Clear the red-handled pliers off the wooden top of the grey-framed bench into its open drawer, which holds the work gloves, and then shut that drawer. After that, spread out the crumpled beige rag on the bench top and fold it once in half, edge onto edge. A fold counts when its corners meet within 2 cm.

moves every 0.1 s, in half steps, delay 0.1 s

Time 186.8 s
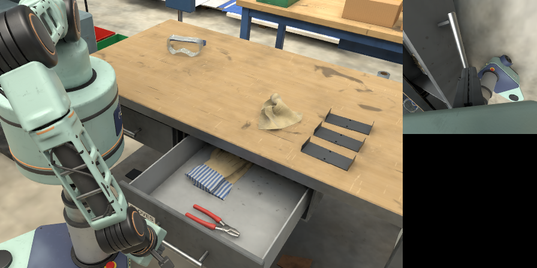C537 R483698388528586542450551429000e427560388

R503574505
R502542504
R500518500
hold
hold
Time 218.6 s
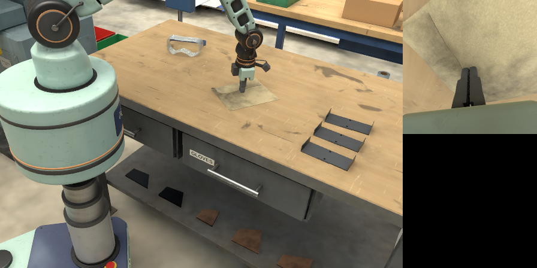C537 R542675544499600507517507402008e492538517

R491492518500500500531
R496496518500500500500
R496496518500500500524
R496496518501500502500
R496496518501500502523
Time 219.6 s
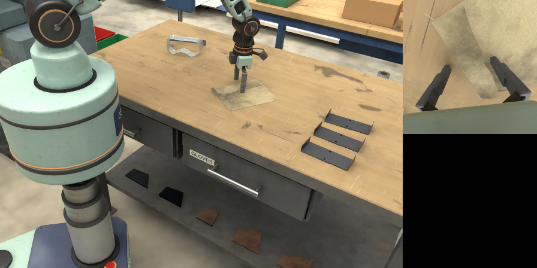C537 R540669553499600505517505402080e488535523

hold
hold
R503492496503496501468
R508486489500492500460
R519490472499484498460
R528500458497476499460
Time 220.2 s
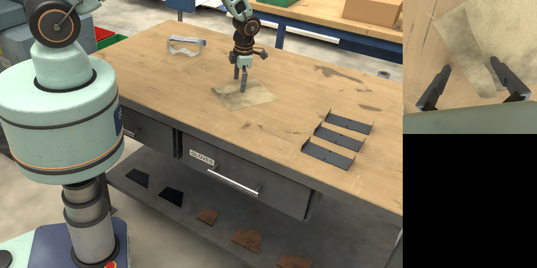C537 R541668552499600506519506402079e488534522

R529508456497474499460
R525508462496478500461
R514504479497486499500
hold
R501500497
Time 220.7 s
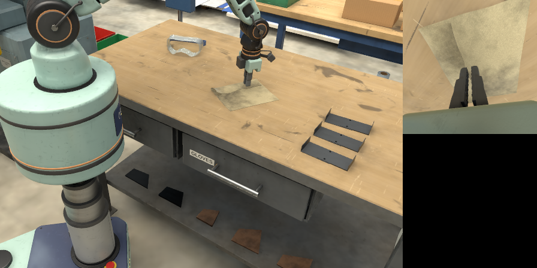C537 R546669544499600503536503407000e491536517

hold
hold
hold
hold
hold
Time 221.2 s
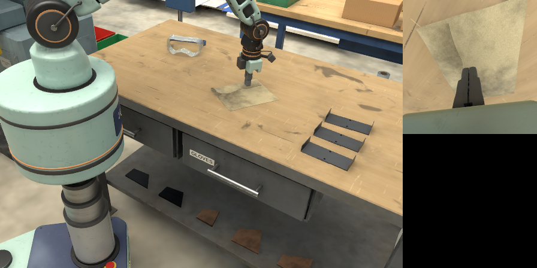C537 R547669543499600503536503407000e491536517

hold
hold
R500498504
hold
hold
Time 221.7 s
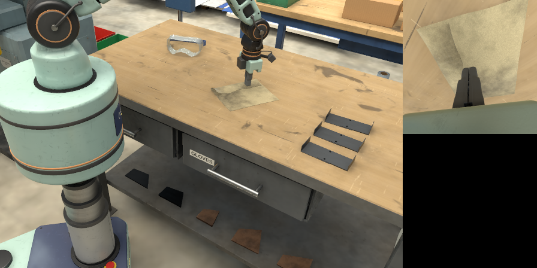C537 R547669544499600503536503407000e491536517

hold
hold
R499514498
R499530498
R499540498
R501536502500500500516
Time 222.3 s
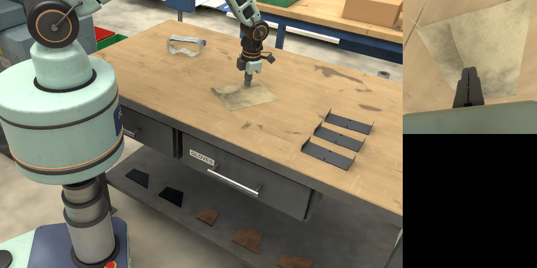C537 R547671544499600503536503407000e492538517

R497518508
R494500514500500500532
R490490519
R491486518500500500540
R490492516500502500527
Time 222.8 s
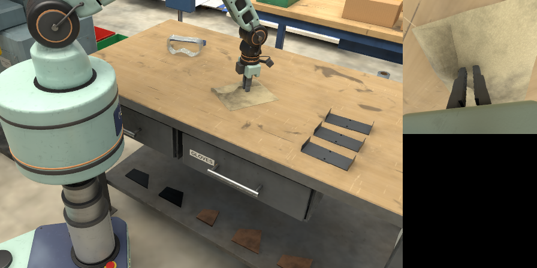C537 R546674546499600503536503407021e493540519

R492502515501500502521
R490498519501500502500
R490500519501500502523
R491498521
R490498519
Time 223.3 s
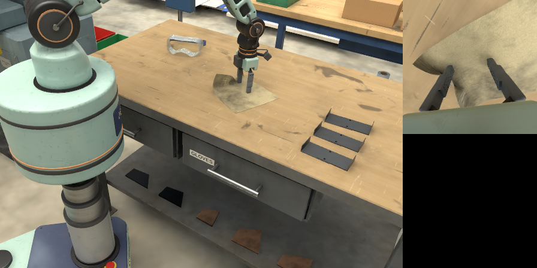C537 R544670551500600502536502407072e490538523

R493502513
hold
hold
hold
hold
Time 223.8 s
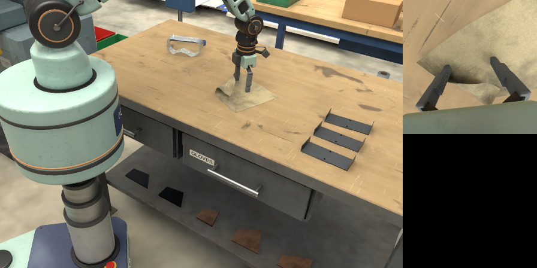C537 R543669553499600502536502407079e489537524

R498502501
hold
R503496496503500501490
R503482492503500501490
R502474487503494501490
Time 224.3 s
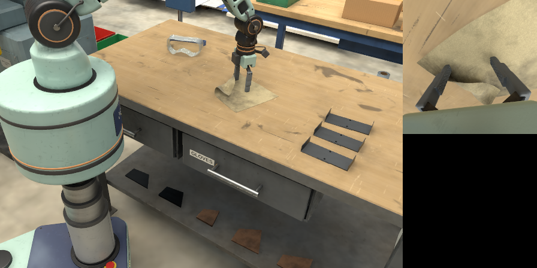C537 R543669553499600502536502407079e489537524

R498478488500482500460
R492490489500470500460
R488498490500462500460
R488500486500460500460
R487500484501458502460
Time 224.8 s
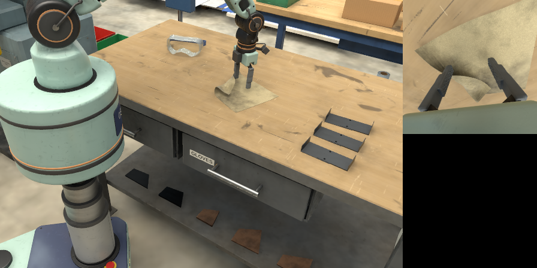C537 R542666550498600503551503414067e489534519

R488502486501460502463
R489502483500460500500
R489502483500460500471
R487502484500460500500
R491502487501468502500
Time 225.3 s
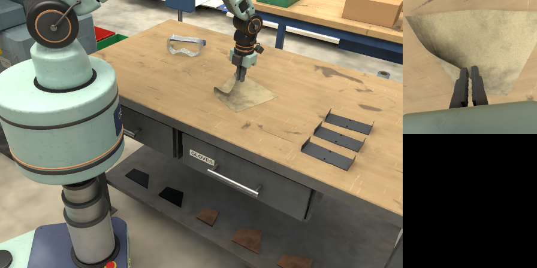C537 R540666547497600502576503435000e490533514

R495500491500482500500
R497500499
R498500501500498500500
hold
hold
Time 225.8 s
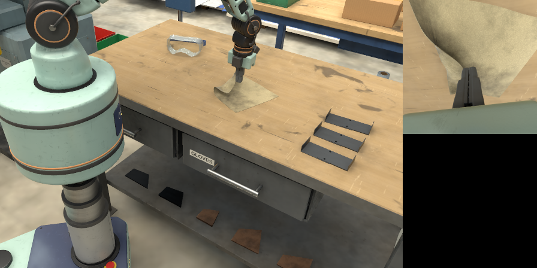C537 R539667545497600502585504447000e491533512

hold
hold
hold
R500500496
hold
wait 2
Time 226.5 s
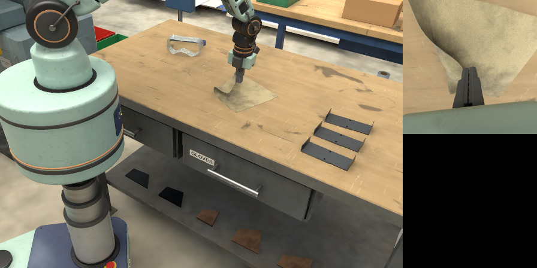C537 R539667545496600502585504447000e491533511

hold
R496518497500496500500
R495536494500494500500
R495548494500494500500
R498542496500496500515
R492524502
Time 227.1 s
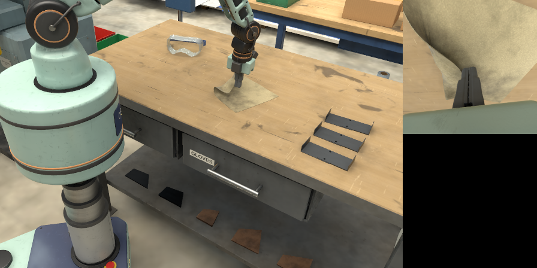C537 R538672544496600502586504450000e493536512

R488502507502500499530
R482488509
R481486510500500500540
R482492509498500501526
R482500509499500503520
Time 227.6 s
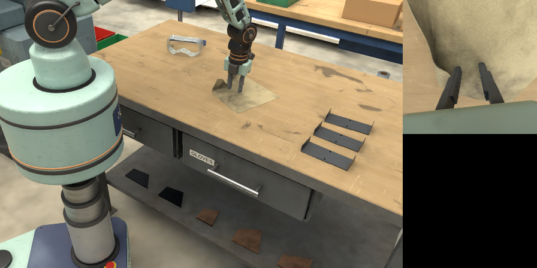C537 R535672545497600503587504450041e492535513

R479498511
R479498511501500502521
R480496513
R479498511
R487500505
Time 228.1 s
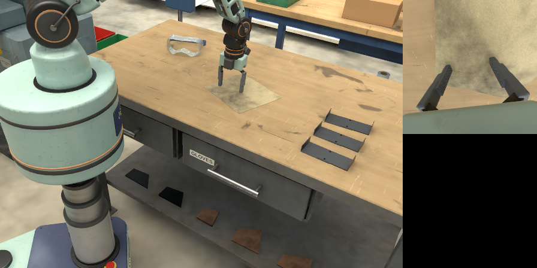C537 R532670548498600501587502450075e489532516

hold
hold
hold
R498484501
R500466500501502502503
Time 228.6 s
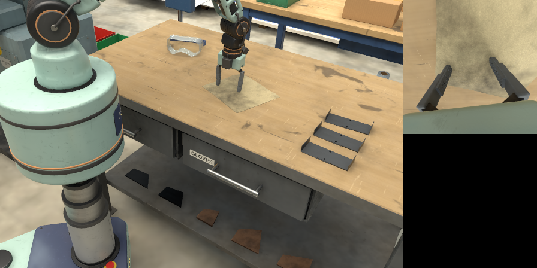C537 R530669548497600502587503450076e489531516

R507458496501510502500
R513466491500520500500
R523474488499528498500
R526480489497534499500
R528480485497536499500
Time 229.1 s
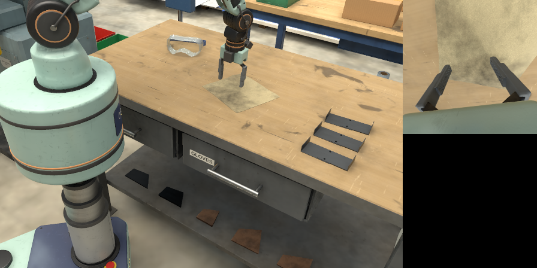C537 R532662547497600502581503441079e486527514

R530482484498538496500
R530482484498538496500
R527484486498536496500
R518490491499522498500
R507496496500510500500
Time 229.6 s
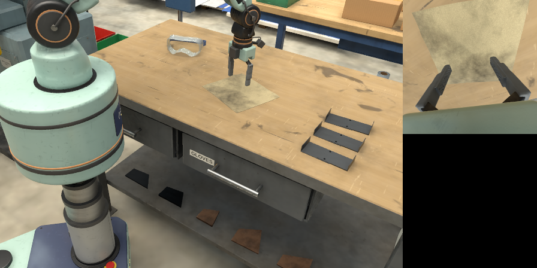C537 R539658544500600501560501420079e485526515

hold
hold
hold
hold
R499520498
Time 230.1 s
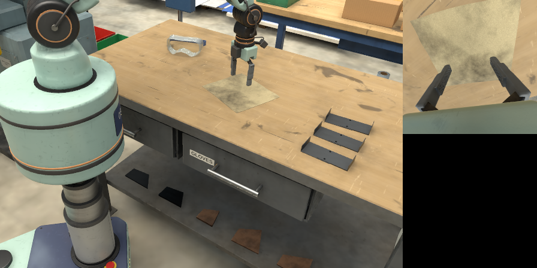C537 R540658543500600501556501417079e485526515

R499540498
R499552498
R500548500
R502540499
R499534498500500500495
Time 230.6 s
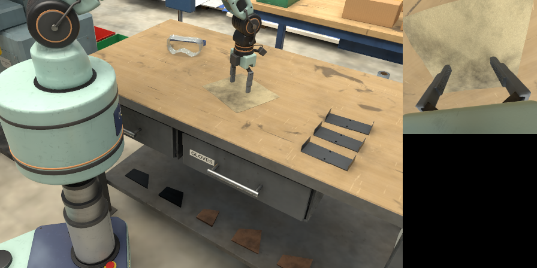C537 R540666543500600501556501417079e488531517

R501524497
R499514498500500500489
R498512501500500500500
R496510502500500500490
R496512502501500502490
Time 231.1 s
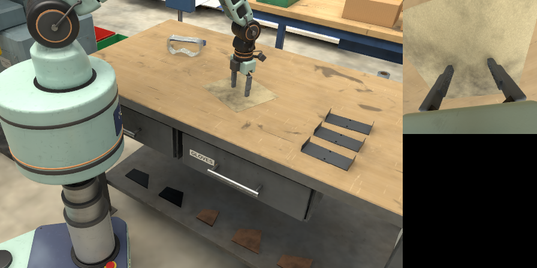C537 R541670543500600500556500417067e490534518

R498506501501500502497
R500508500
R500510500500500500490
R498512501500500500490
R500512500500500500490
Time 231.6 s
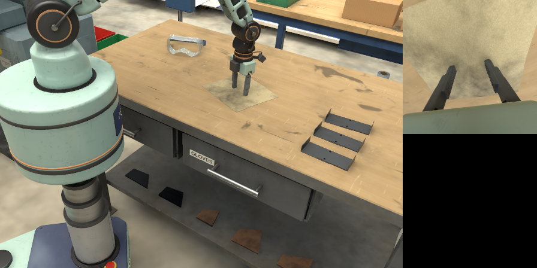C537 R540672543500600500556500417050e490535518

R497510499
R499508498500500500493
R499510498
R500508500500500500496
hold
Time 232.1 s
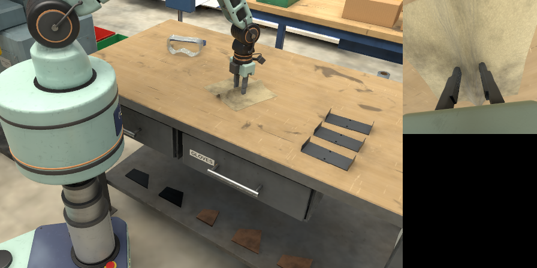C537 R540673543500600500556500417032e491536518

R500508500500500500493
R500510500
R499506498500500500496
R499510498
R500508500500500500495
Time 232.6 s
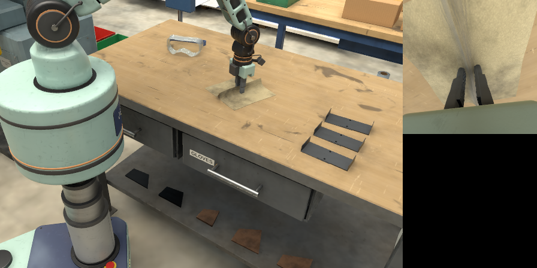C537 R540675543500600500556500417014e491537518

R500510500
R498508501500500500495
R499510503
hold
R498510501
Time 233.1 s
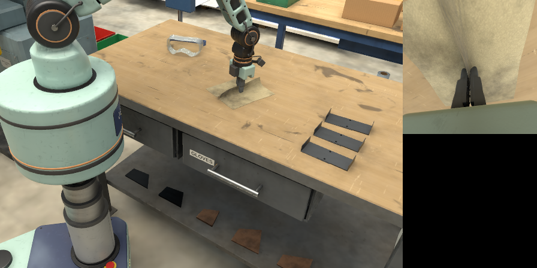C537 R540675543500600500556500417002e491538519

R499510498
hold
hold
R498490501504500503500
R498466501510500506500
R499430503514500509500
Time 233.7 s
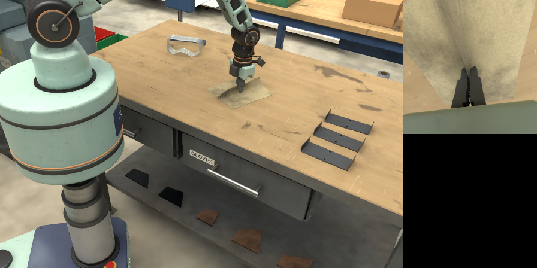C537 R540675543499600501556502417002e492538518

R497402504517500511500
R497390506521500514500
R496392505524500516500
R496408502522500516500
R496430502517500511500
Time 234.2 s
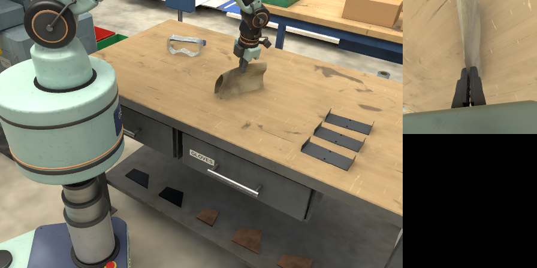C537 R540653544489598517555520419002e489526503

R497460504
R499482503504500503500
hold
hold
hold
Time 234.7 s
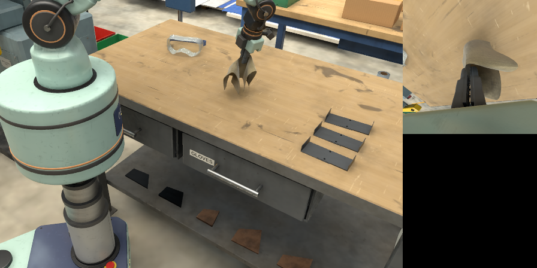C537 R539646544485596522554526420002e488523497

R498502501499500498500
R496510505489500492500
R493516508476500485500
R490520512469500480500
R489520513466500477500
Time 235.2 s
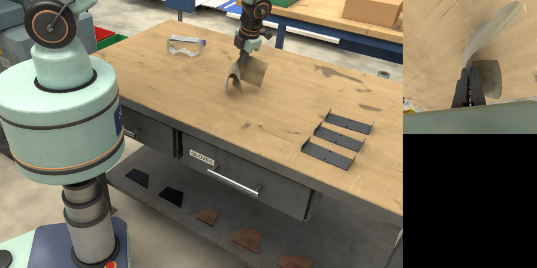C537 R539648545491599513555516418002e487522502

R492520511466500477500
R494520510466500477500
R493518508466500477500
R493516508467500477500
R489522517468500478500
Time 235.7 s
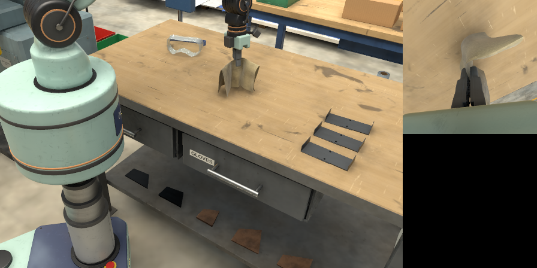C537 R537653548509599487555484418002e477522525

R483532527472500481500
R476538535469500480500
R473542539468500478500
R472542542467500477500
R470540543467500477500
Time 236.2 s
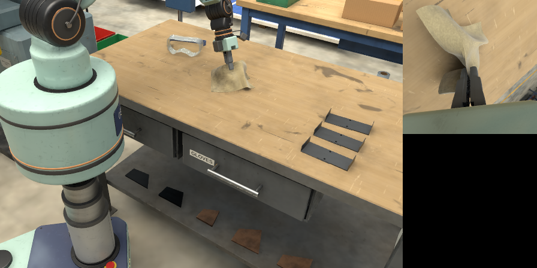C537 R532661555525590463550456425002e465531551

R472538542469500480500
R472534542472500481500
R473530539476500484500
R475524534479498486500
R484514522
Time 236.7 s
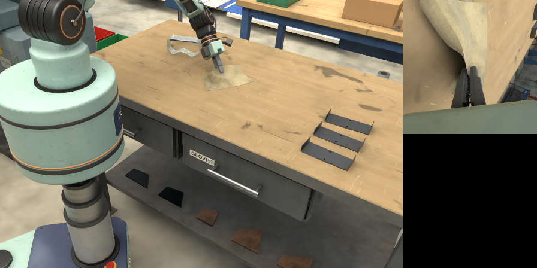C537 R526669565537574445541433438002e450550571

R494506510494500497500
R500500500
hold
hold
R502486495510500506500
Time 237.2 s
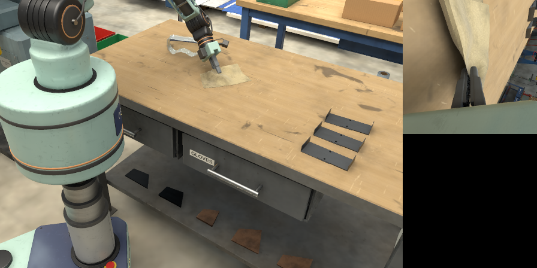C537 R525670567539571441540429441002e446556574

R505470493520500512500
R507456487527500517500
R506454486531500520500
R508454485532500522500
R513456482532500522500
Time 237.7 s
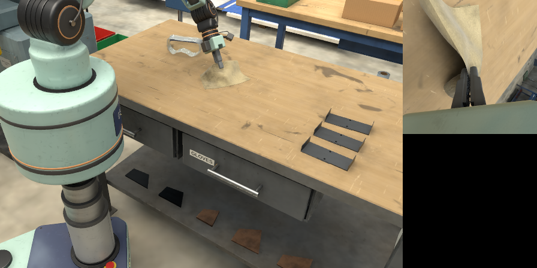C537 R526663564531584455547446430002e452542566

R516450476532500522500
R520448469531500520500
R527448461532500522500
R529450453532500522500
R532450449532500522500
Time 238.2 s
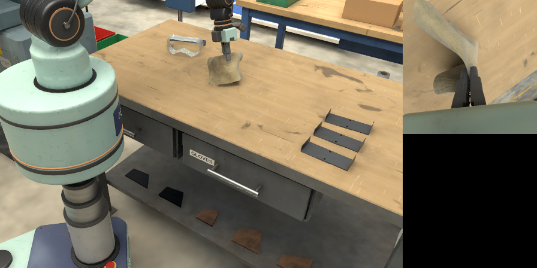C537 R531652558515596478554473420002e465524543

R532450449532500522500
R527456457528500519500
R523466466524500515500
R513480482514500509500
hold
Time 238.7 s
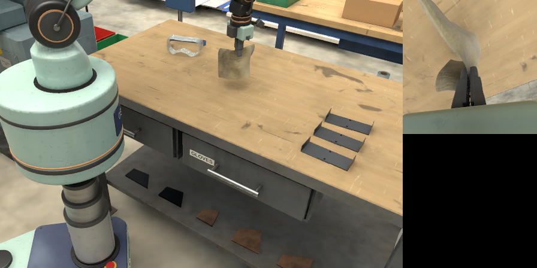C537 R537642548501600499556499417002e476516517

R500498500
hold
hold
hold
hold
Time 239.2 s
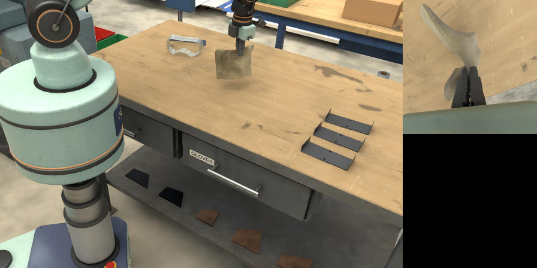C537 R537641547500600501556501417002e477516515

hold
hold
hold
hold
hold
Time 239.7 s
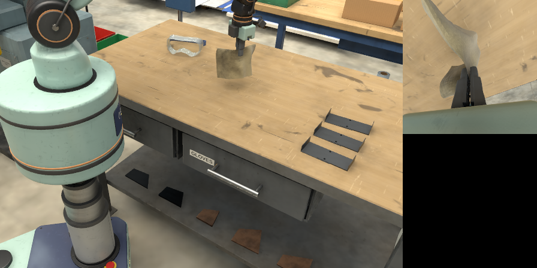C537 R537642547500600500556500417002e477516515

hold
hold
hold
hold
hold
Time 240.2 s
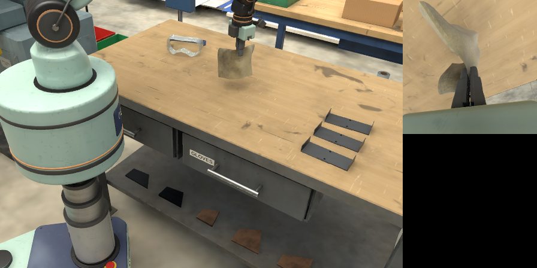C537 R537641547500600500556500417002e477516515

hold
hold
hold
hold
hold
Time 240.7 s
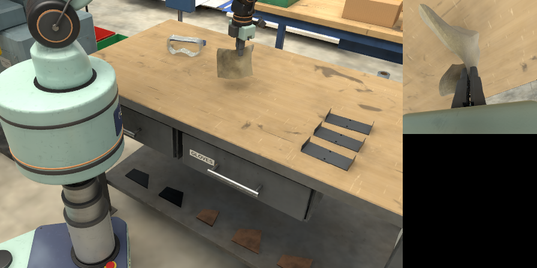C537 R537642547500600500556500417002e477516515

hold
hold
hold
hold
hold
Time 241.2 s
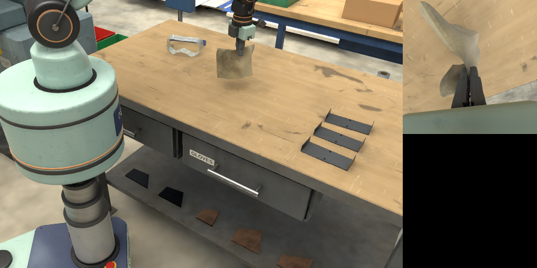C537 R537641547500600500556500417002e477516515

hold
hold
hold
hold
hold
R504516491510500506500
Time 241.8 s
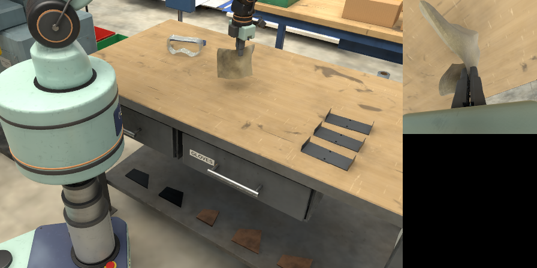C537 R537641547500600500556500417002e477516515

R511532483517500511500
R517550473525500518500
R520556469531500520500
R519556467534500523500
R522554464534500523500
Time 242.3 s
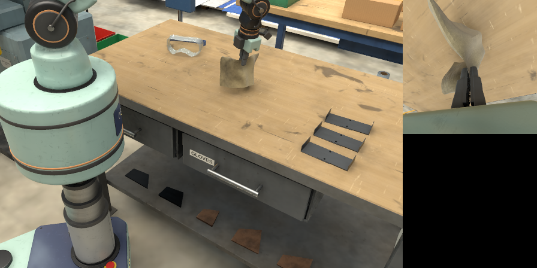C537 R540649544490599514555517418002e487523504

R525552462534500523500
R525550462534502523500
R526546459534502523500
R527542457534500521500
R527538457533500519500
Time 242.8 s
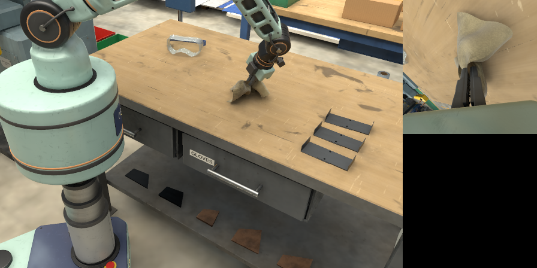C537 R546662535473588540549548427002e501544482

R528534458529500516500
R526530459524500515500
R523524466520500512500
R513516477512500510500
hold
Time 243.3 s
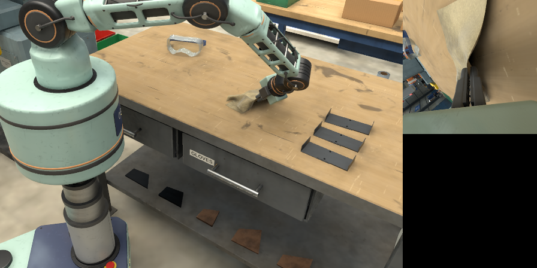C537 R552669525462573557541569440002e506566469

hold
hold
hold
hold
R515500494489500492500
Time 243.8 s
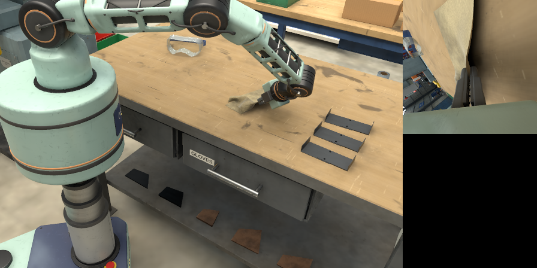C537 R553670524460570559539571442002e506569468

R532502488478500484500
R544502481471500479500
R546504480468500478500
R548502479468500478500
R543502482469500480500
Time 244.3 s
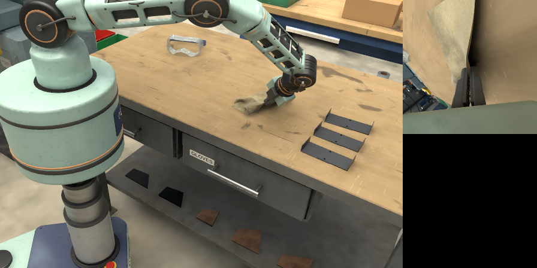C537 R560671521469583547546556431002e506564474

R529500487479500486500
R512500493
hold
hold
hold
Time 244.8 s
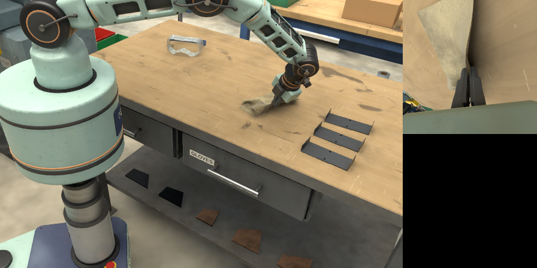C537 R566672518477591534551541425002e506561480

hold
R492482506504500503500
R484466513507500505500
R477448517511500508500
R474444518514500509500
R475444518514500509500
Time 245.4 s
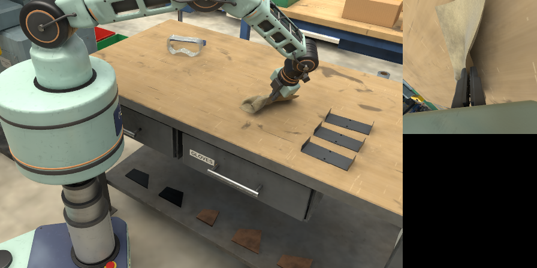C537 R563665521474588539550547427002e505557478

R477452517511500508500
R486468512507500505500
hold
hold
hold
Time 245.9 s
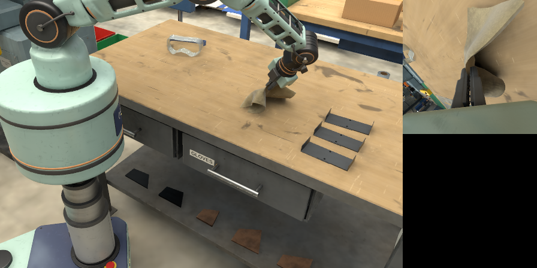C537 R560657524470585544547553430002e503552476

hold
hold
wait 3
R503510494505500504500
R507520487510500506500
R510530484514500509500
